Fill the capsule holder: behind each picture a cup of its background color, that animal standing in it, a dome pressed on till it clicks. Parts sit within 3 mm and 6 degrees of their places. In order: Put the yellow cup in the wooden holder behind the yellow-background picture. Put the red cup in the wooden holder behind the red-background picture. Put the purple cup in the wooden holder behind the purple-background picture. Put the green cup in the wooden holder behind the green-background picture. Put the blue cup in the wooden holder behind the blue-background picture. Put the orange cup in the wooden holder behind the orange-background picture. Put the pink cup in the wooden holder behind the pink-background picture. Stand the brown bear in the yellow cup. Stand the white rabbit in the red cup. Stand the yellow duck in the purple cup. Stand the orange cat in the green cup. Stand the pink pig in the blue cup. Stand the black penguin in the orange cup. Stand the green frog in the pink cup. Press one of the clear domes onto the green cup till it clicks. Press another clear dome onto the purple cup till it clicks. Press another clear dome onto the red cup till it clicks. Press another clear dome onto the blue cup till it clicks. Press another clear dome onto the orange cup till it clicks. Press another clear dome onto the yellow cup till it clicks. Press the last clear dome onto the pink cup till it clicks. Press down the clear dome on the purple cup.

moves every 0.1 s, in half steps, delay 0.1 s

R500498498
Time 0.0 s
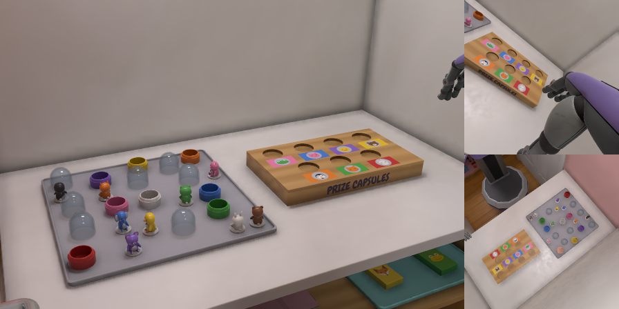C526 R612588489500600500467500594093t515490622i521603619m504605623r487605619l472601598e616543441

hold
Ri501500500r500493502l500498501
Ri502500500m501500500r500464501l501481507
Rm502500500r501441485l504457503
Ri502500500m502500500r503437465l509439482
Rr505459461l509450468
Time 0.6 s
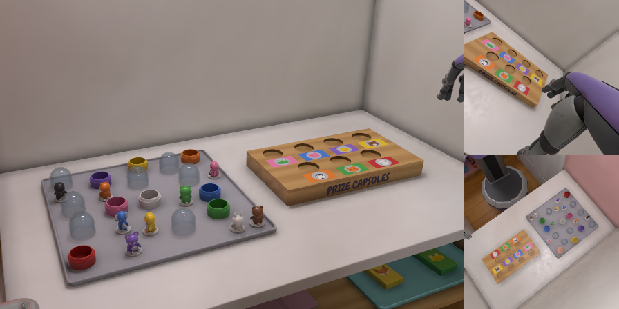C526 R612588489500600500467500594093t515490622i523603619m505605623r487573621l472583605e616543441

Rr503482470
Rr501497490l503491483
Rr500499497l502498494
Rr500499498 B501500503
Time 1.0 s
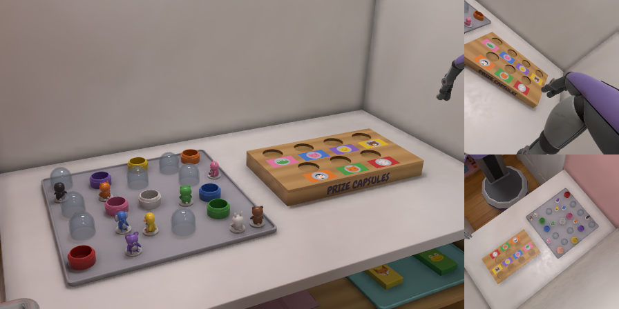C526 R612588489500600500467500594093t515490622i524603619m506605623r491532581l481533574e616543441

Rr500499496l501500498 B504498512
B507496524
Rr500500498 B511495537
B515494548
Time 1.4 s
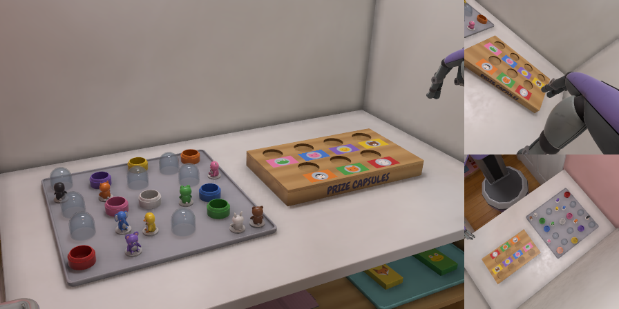C526 R606588492500600500464500593093t515490622i524603619m506605623r491531579l482533571e611543444

Rr500500499 B518493558
B520492565
B522491572
B524490577
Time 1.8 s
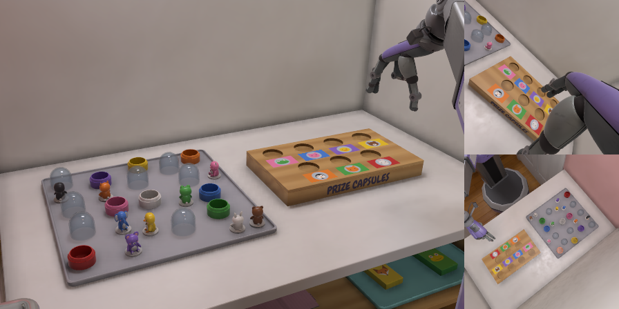C526 R575588502500600500449500586093t515490622i524603619m506605623r491531579l482533570e589543456

B525490579
B525490578
B524490577
B522491573
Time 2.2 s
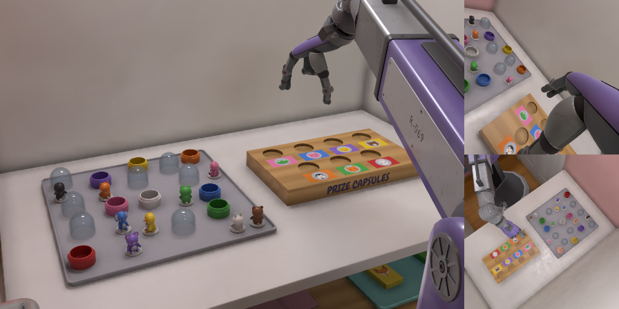C526 R531588509500600500431500572093t515490622i524603619m506605623r491531579l482533570e554543466

B520492567
B518492559
B515493549
B512495538
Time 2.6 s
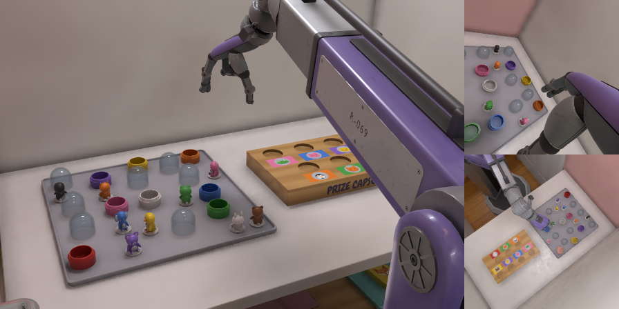C526 R492588506500600500418500557093t515490622i524603619m506605623r491531579l482533570e523543469

B508497527
B504498514
hold
hold
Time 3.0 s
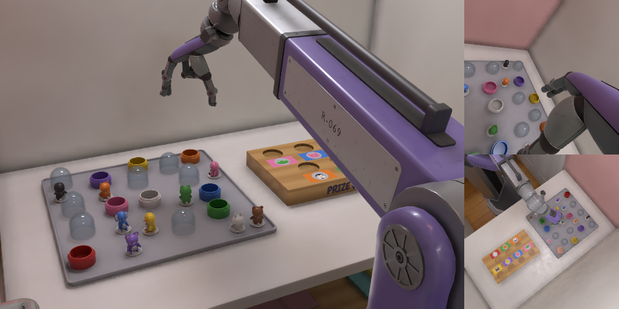C526 R475588502500600500413500550093t515490622i524603619m506605623r491531579l482533570e510543468

hold
R498500500
R485504516500506500500t500504500i500497501m500496500
R468510532500514500500t500505500i500496501m500495500
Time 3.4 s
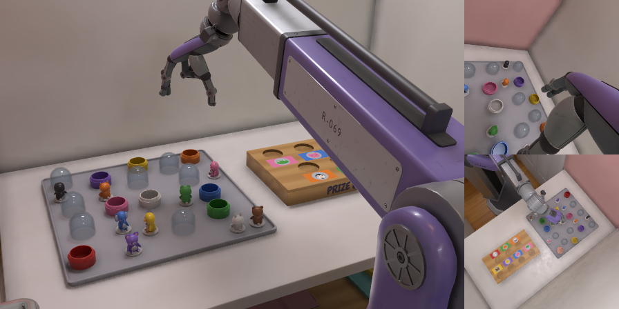C526 R475589502500600500413500550093t515490622i524603619m506605623r491531579l482533570e510543468

R448520551500520500500t500505500m500495500
R437528564500526500500t500505500m500495500
R432536569502528500500t500505500m500495500
R430542570502528501500i500497501
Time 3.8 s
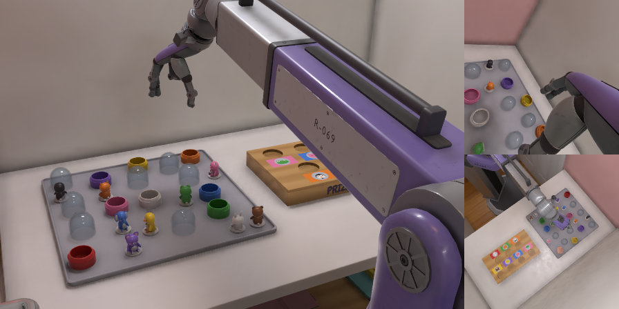C526 R465593513500600499422501563087t515496622i524599620m506599623r491531579l482533570e500546475

R434546567502528501500i500496501
R435554567502528501500i500497501
R439562564502526500500
R444568558502522500500
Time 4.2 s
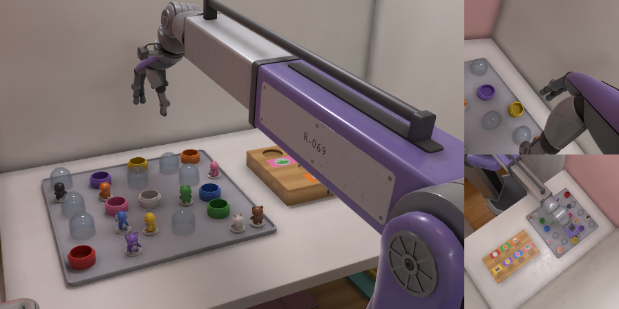C526 R451604527500600499436501576082t515499622i524596621m506596623r491531579l482533570e485554485

R450576551502520501500
R459584543502518501500
R472588529502514500500
R481582517502508500500
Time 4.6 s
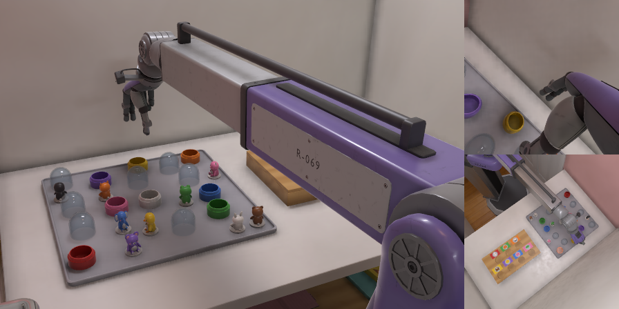C526 R441620538500600499446501584082t515499622i524596621m506596623r491531579l482533570e473567494

R493560506
R500538500
R503516497
R501504498
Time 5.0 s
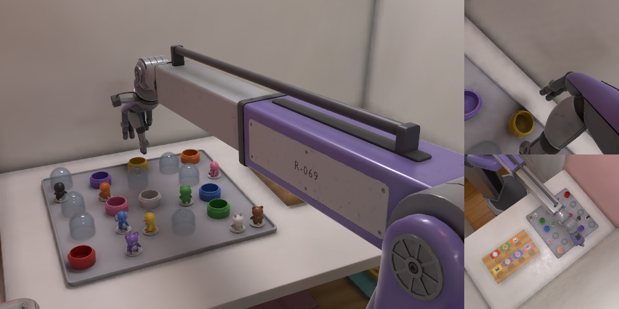C526 R440632539500600500448500586082t515499622i524596621m506596623r491531579l482533570e470579496

hold
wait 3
R501494498
hold
hold
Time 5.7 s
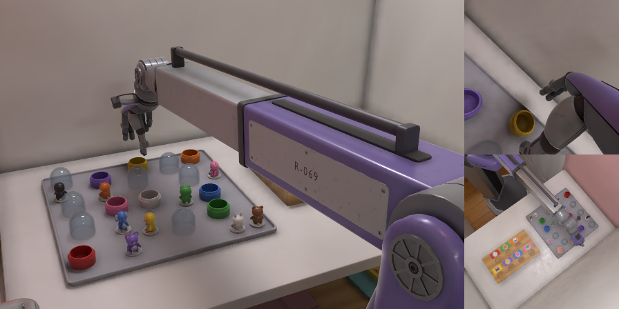C526 R440632539500600500448500586082t515499622i524596621m506596623r491531579l482533570e470580495

hold
R500520500t500502500i500489502m500498500
R500542500t500505500m500495500
R500556500t500508500m500492500
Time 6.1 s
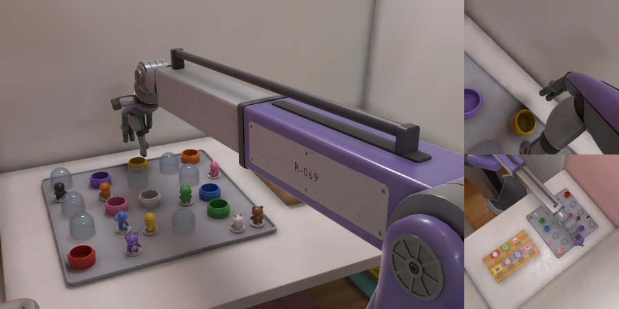C526 R439635539500600500448500586078t515500622i524591622m506595623r491531579l482533570e469581495

R500550500t500504500m500495500
R500536500t500503500m500495500
R502520500t500502500m500496500
R501508498t500503500i500502500
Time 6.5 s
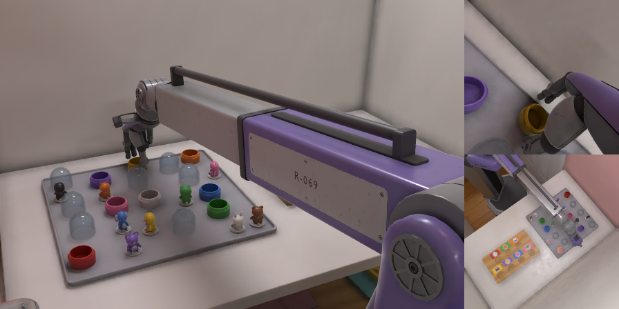C526 R439644539500600500448500586066t515506622i524585623m506588623r491531579l482533570e469590496

Rm501500500
Rt500508500i499496500m500496500r500499498l500500499
Rt500501500i500501500m500499500r500500499l500500501
R502498500t500501500i500501500l500500501
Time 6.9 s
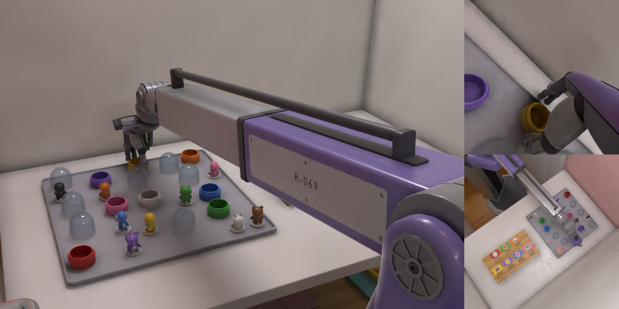C526 R439645539500600500448500586058t515511622i524584623m506585623r491531578l482532570e469591496

Rt500506499i500501500m500497499r500500498l501500499
Rt500501500m500496500r500500499l500500501
Rt500504500i500495500m500493500
Rt500505500i500492499m500496500l500500501
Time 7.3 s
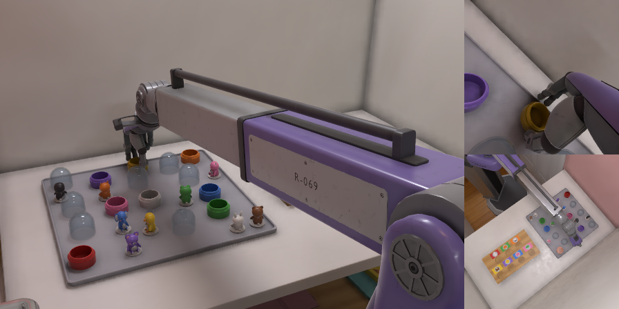C526 R439645539500600500448500586054t515514622i524585623m506581623r491531578l482532570e469591496

Rt500508500i500492499m500495500
Ri500492500m500495500
Rt500495500i500496500m501500500
Rt500501499i500498500m500498499
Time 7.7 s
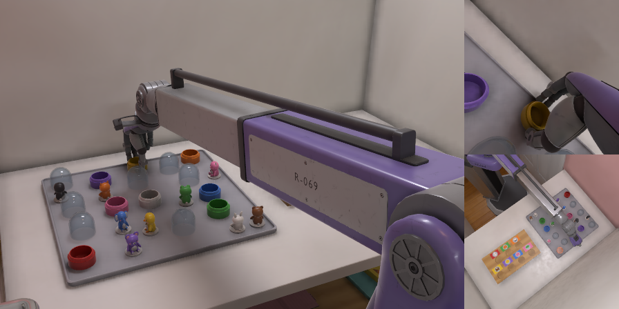C526 R439645539500600500448500586045t515517622i524577623m506577623r491531578l482532570e469591496

Rt501509498i499496500m500495499r500499496l501500497
Rt501519496i499494499m499491498l502499496
R502488500m500492498r500499496
R502472500t501518496i500490499m500489498r500499496l502500496
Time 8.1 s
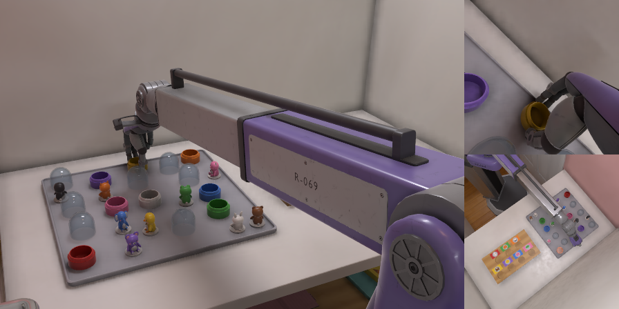C526 R439645539500600500448500586043t515518621i523576623m506576623r491531575l482532567e469591496

R513448501500502500500r500499496l501499496
R531430503500504500500r500499496
R560428511500508500500i499491499r500499496l501499496
R588446516500512500500r500499496l501500496
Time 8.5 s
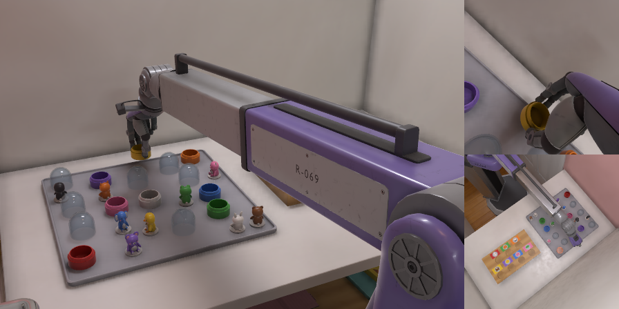C526 R443634540500600500450500587043t515518622i524575623m506576623r492530572l483530563e471583496

R608468522500514500500
R614486522500514500500r500499496l500500498
R616498522500516500500r500500496l500500498
R616500522500516500500
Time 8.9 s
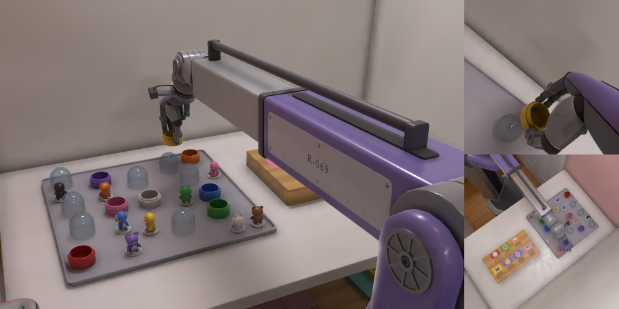C526 R465629545500600500459500591043t515518622i524575623m506576623r492528568l483530559e487577497

R616500522500516500500
R616500522500516498500r500500497
R616500522500516498500
R616500522500516500500
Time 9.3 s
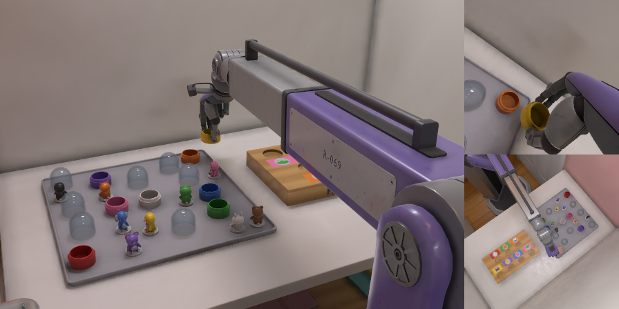C526 R488629549500600500469500595043t515518622i524575623m506576623r492529565l483530557e506577500

R616500522500516500500
R616500522500516498500
R614498521500516498500
R614498521500516500500
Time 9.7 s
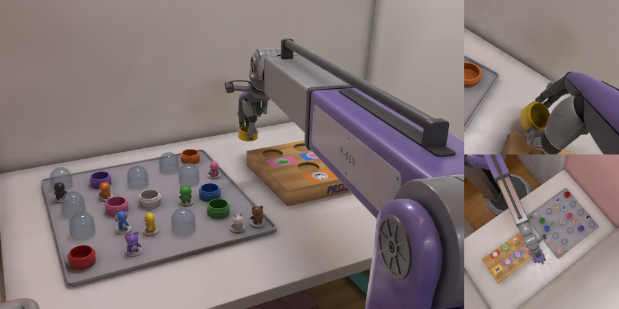C526 R512630554500600499480500598043t515518622i524575623m506576623r492528565l483530557e524578503

R616500522502516500500
R616500522501516498500
R616500522500516498500
R614498522500516498500
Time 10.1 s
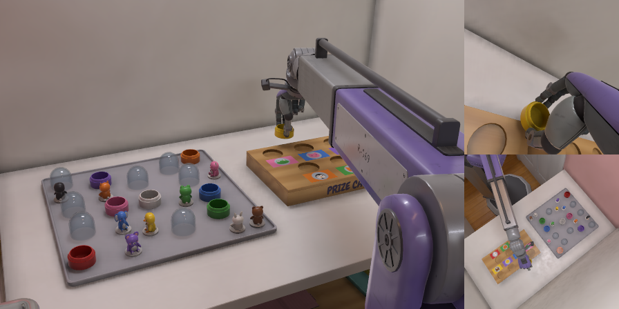C526 R535630559499600500491500600043t515518622i524575623m506576623r492528565l483530557e541578506

R614500522500516500500
R614500522502516500500
R614500521501516498500
R616498522500516498500
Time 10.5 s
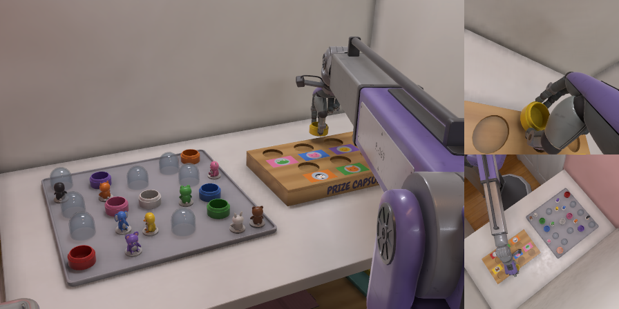C526 R559630564499600500502500600043t515518622i524575623m506576623r492528565l483530557e559578510

R612500521500514500500
R605502520500514500500
R584506515501512498500
R556508510501508498500
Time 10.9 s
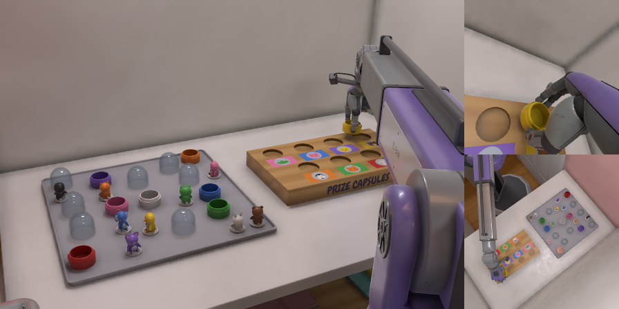C526 R581631568499600499512501599043t515518622i524575623m506576623r492528565l483530557e577579515

R528508504
R510502500500502500500
hold
hold
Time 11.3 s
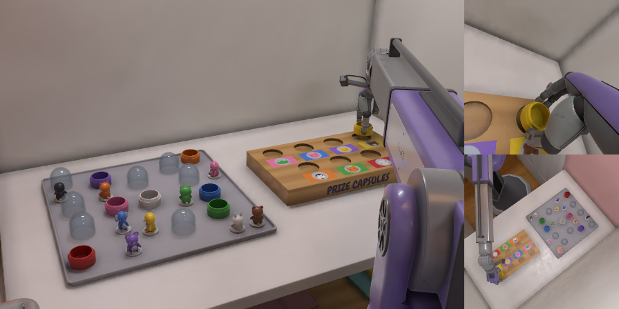C526 R587633569499600500515500599043t515518622i524575623m506576623r492528565l483530557e582580517

hold
hold
hold
R498498499
R496498499
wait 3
R500504500t502518497i498491499m500490497
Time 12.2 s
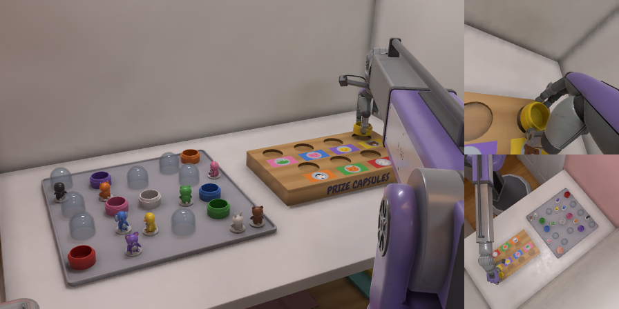C526 R586633569500600500515500599043t515518622i524575623m506576623r492528565l483530557e582580517

R499510502
R499514502
R498514500
R500516498
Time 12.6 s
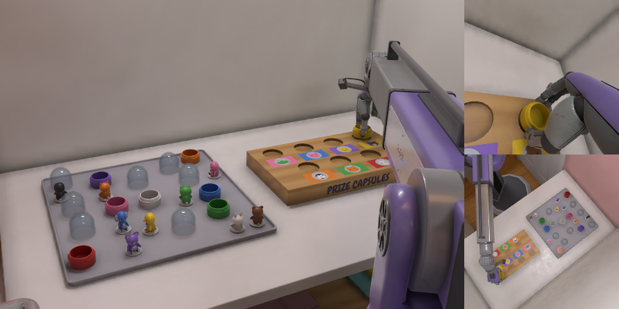C526 R586635570500600500515500599043t516517622i523575623m507575623r492528565l483530557e582582517

R500514498
R500508498
hold
hold
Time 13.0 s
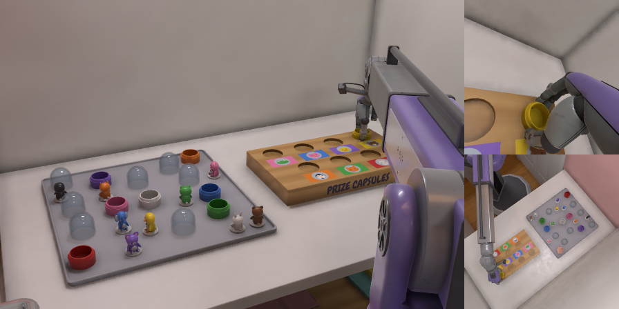C526 R586638570500600500515500599043t516517622i523575623m507575623r492528565l483530557e582585517

R500498498500498500500t500510499i500496500m500495499r500500499
R500498498500496500500t500499500i500499500m500499500r500500501
R500498498502494500500i500501500m500501500r499500500
R500498498502492500500r500500499
R500498498500492500500t500500499i500501500m500501500r500500499
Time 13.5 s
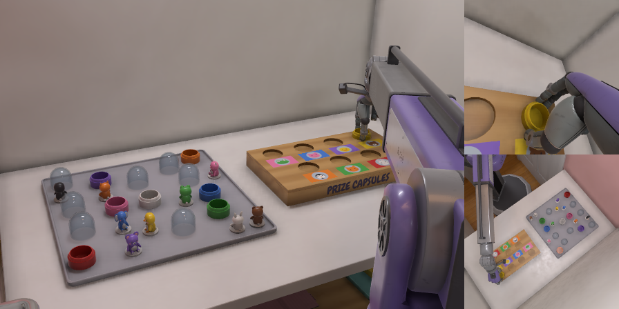C526 R586638570500600500513500599046t516515622i523576623m507576623r492528565l483530557e583585517

R500498498500494500500t500499500i500501500m500501500
R500494498t500495500i500506500m500506500r500500501
R497488497t499492500i500509500m500509500r500500503l500499504
R489470490t499491500i500511500m500511500r499502506l500501508
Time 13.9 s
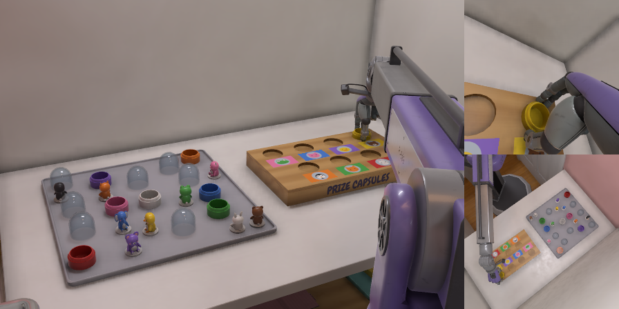C526 R586638570500600500509500600049t516514622i523578623m507578623r492528565l483530557e584585517

R477454481500498500500t499491500i500511499m500511500r499502507
R454454462500496500500t500491500i500511498m500511500r499502506l500501505
R431464444500496500500l499502507
R414480432500494500500t500496500i500504499r500501503
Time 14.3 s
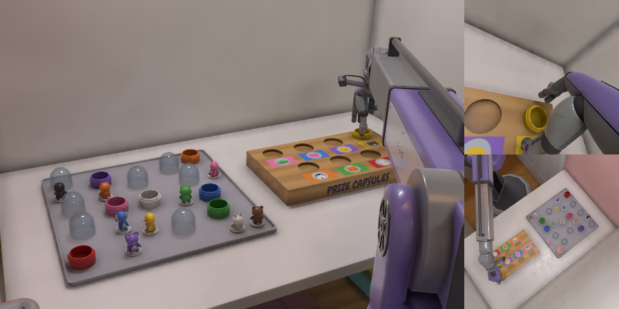C526 R582631566500600500508500600074t515503622i524592622m507591623r491530573l483531564e580579513

R411492428500494500500r500501503l500501505
R409498429498494500500l500501502
R409500429498494500500r500500501l500500502
R409500429500494500500
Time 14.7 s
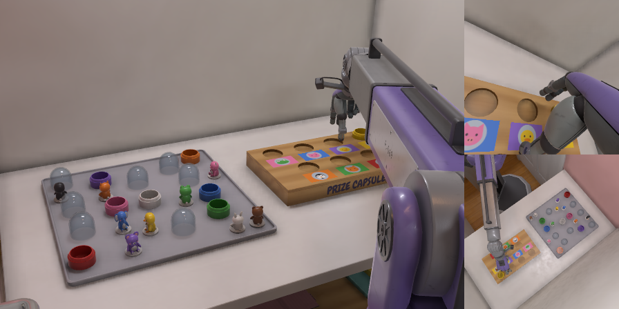C526 R564628552500600500504500600082t515499622i524596621m507596623r491532577l482532570e565577499

R409500429500494500500
R409500429498494500500
R411500428498494500500
R411500428498494500500
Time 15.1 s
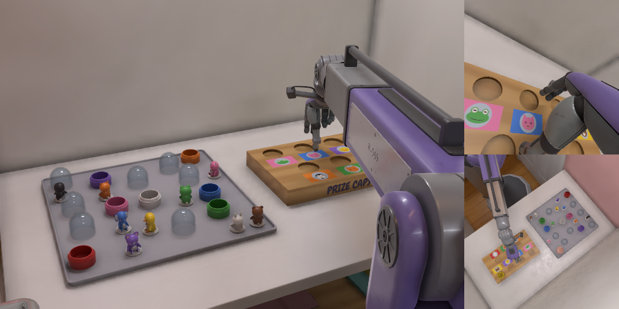C526 R546629538500600500500500600082t515499622i524596621m507596623r491532578l481532571e550577485

R411500428500494500500
R411500428500494502500
R411500428499494502500
R412498430498494500500
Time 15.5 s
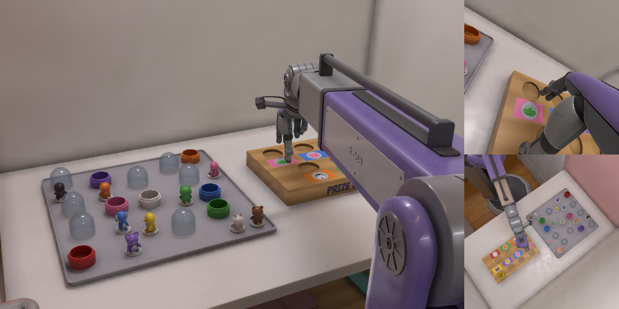C526 R528629524500600501496499600082t515499622i524596621m507596623r491532578l481532571e536577471

R411500428498494500500
R409500429500494500500
R411500428500494500500
R412500430499494502500
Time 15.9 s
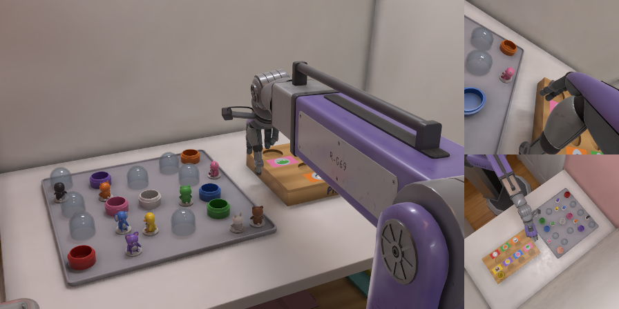C526 R509629509500600500492500600082t515499622i524596621m507596623r491532578l481532571e522577457

R411500428499494502500
R411500428498494500500
R411500428498494500500
R412502430498494500500
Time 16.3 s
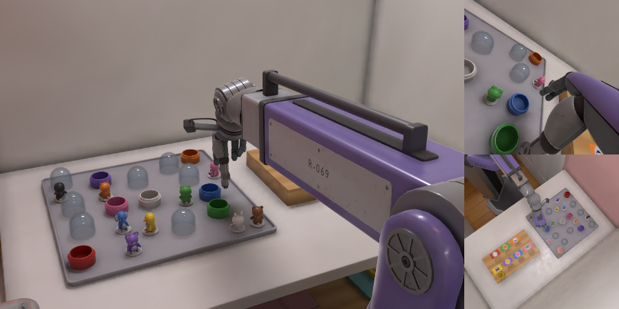C526 R491629495500600500488500599082t515499622i524596621m507596623r491532578l481532571e509577445

R412502430500494502500
R412500430500494502500
R411500428498494500500
R412500430498494500500
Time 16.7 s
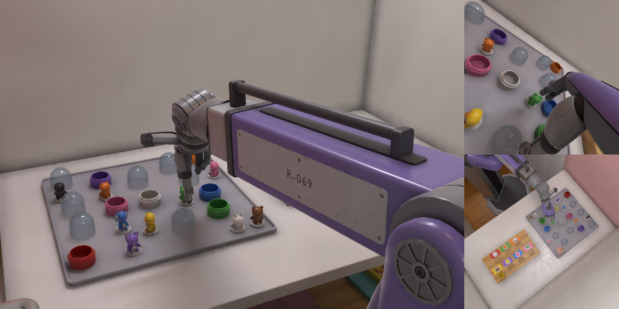C526 R473630480500600501484499599082t515499622i524596621m507596623r491532578l481532571e495577433

R412500430498494500500
R411500428499494502500
R412500430500494502500
R411500428500492502500
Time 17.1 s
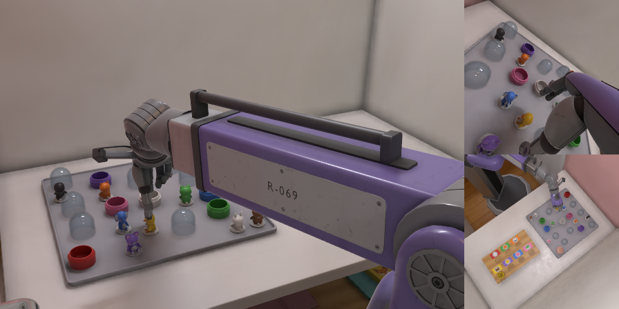C526 R454630466500600500480500598082t515499622i524596621m507596623r491532578l481532571e481577422

R414502430498492500500
R419504435498494500500
R427506441498496500500
R447508457498496500500
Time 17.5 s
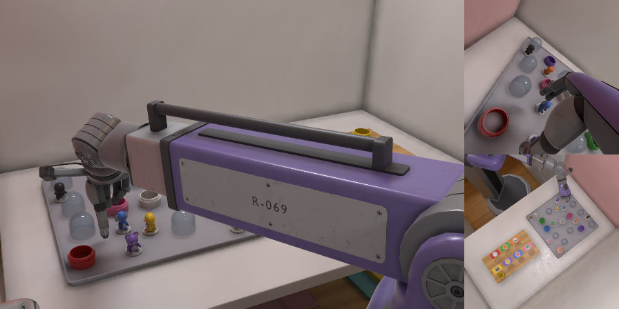C526 R437631452500600501476500597082t515499622i524596621m507596623r491532578l481532571e467578411

R467508475
R485506489
hold
R502498500
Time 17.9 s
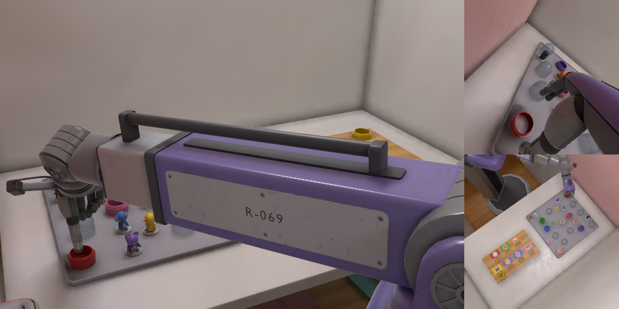C526 R428632446501600500474500597082t515499622i524596621m507596623r491531578l481532571e460579406

hold
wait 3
R504500501
R506500501
hold
